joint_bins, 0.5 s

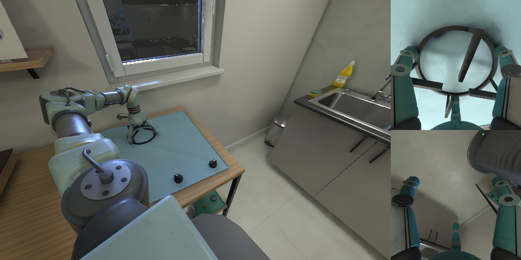R joints 123 65 -89 121 -115 139 98, 346 -319 303, 0 0 -100, 0 100 0, 142, tips 0 -82 147, 71 41 147, -71 41 147. L joints 79 99 -100 73 -107 85 30, 229 734 17, 0 0 -100, 13 99 0, 142, tips 0 84 145, 73 -42 145, -73 -42 145. Torso joints 374. Base. Head 50 40. Camera 77 66 558, 49 59 -65, 77 -64 0

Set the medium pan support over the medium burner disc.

128 129 128 128 128 128 127 255 128 128 128 128 128 128 128 128 128 126 138 152 147 108 155 131 247 128 128 128 128 128 128 128 128 128 128 128 128 128 128 128
